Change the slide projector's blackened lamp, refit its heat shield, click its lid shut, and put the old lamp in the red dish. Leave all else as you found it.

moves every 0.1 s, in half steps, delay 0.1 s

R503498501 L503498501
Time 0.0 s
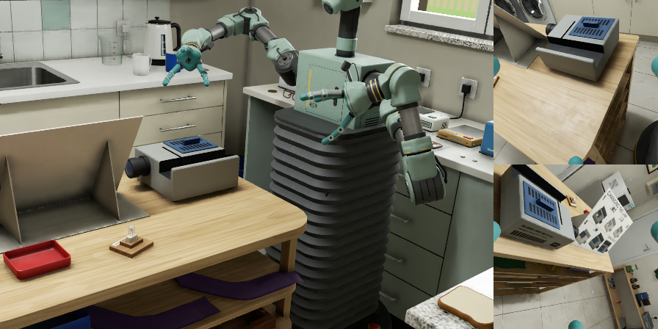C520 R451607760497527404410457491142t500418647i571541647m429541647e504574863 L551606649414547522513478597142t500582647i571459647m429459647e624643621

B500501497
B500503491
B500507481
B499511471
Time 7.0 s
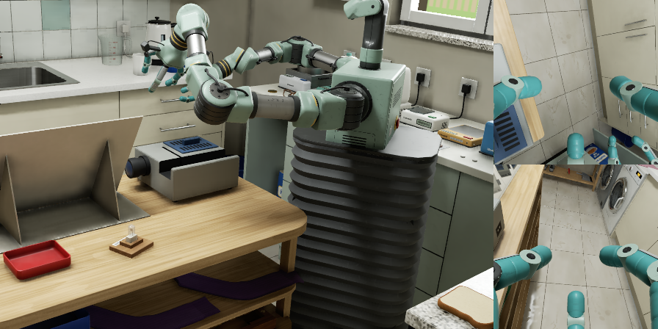C520 R449621747421539452458523588052t500466647i529517646m471517646e549592820 L436601693452581535426442534071t500544647i538478647m462478647e486595620

R512514357524482475500 L511502420511450490500e524490449
R519516358526482476500 L511504421511450490500
R529518360529480477500e440434378 L511506421512450492500
R537520363532480478500 L512508423513448494500e529492449
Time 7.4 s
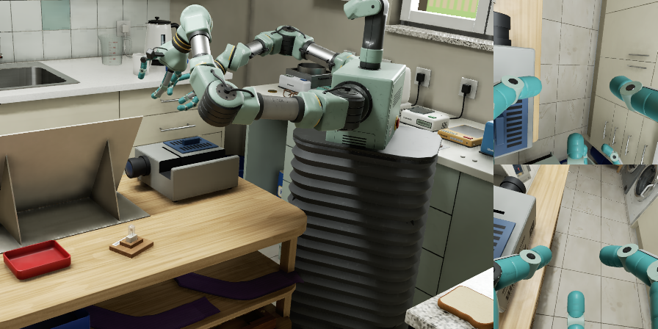C520 R450624725432554450452519586052t500466647i529517646m471517646e538581805 L437602680448582526417445509071t500544647i538478647m462478647e489593611

R545520370534480479500 L512512423514448496500
R549522379534480479500 L513518425514448496500
R550522396533482482500 L512524428514450498500
R547522413531484485500 L511530430514450498500e530510455
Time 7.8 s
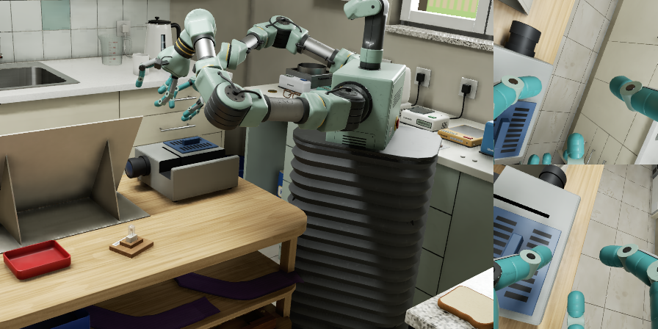C520 R455628704445570455445510583052t500466647i529517646m471517646e531572786 L438604667445582517417448482071t500544647i538478647m462478647e494593603

R542518434528488489500 L510540438513450500500
R534514451523490491500 L509546445513452500500
R526508470 L509550458514456502500
R515502486507496497500 L507550472512460503500
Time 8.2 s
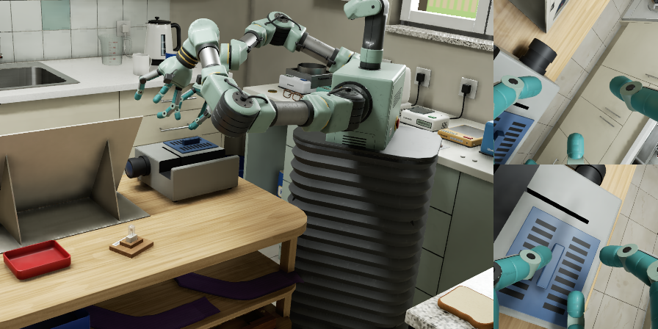C520 R462631692453580463439501579052t500466647i529517646m471517646e528567771 L439610657442581508425450457071t500544647i538478647m462478647e499595596

L506544484510468502500
L504536494508474503500
L505522497
hold
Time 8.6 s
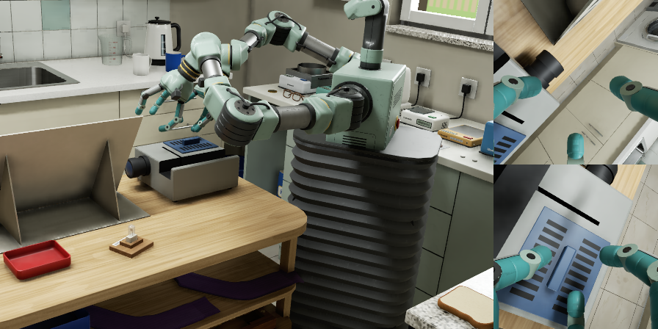C520 R463632690455582464438500578052t500466647i529517646m471517646e527567769 L440617653440580502435453440071t500544647i538478647m462478647e500599593

hold
L503498501
hold
R503498501
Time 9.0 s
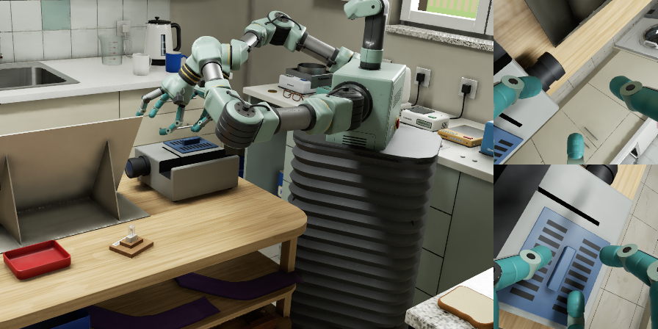C520 R463632690455582464438500578052t500466647i529517646m471517646e527567769 L440619652440580501437453438071t500544647i538478647m462478647e501600593

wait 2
R504496500 L505494502
R505494502
hold
L504494503
hold
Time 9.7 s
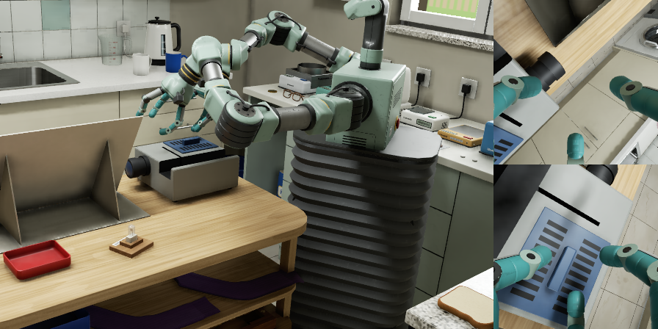C520 R464632690455582464438500578052t500466647i529517646m471517646e528567769 L440619652440580501437453438071t500544647i538478647m462478647e500600593

hold
hold
R504512500t500504500i498499500m502498500
R504526500t500505500i496498500m504498500
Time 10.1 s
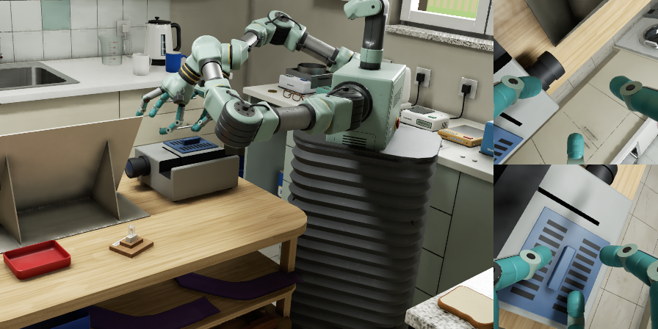C520 R464632690455582464438500578052t500466647i529517646m471517646e528567769 L440619653440580501437453438071t500544647i538478647m462478647e500600593

R504540500t500505500m504498500
R504542500t500505500i496498500m504498500
R503538501t500505500i496498500m504498500
R504530500t500505500i496498500m504498500
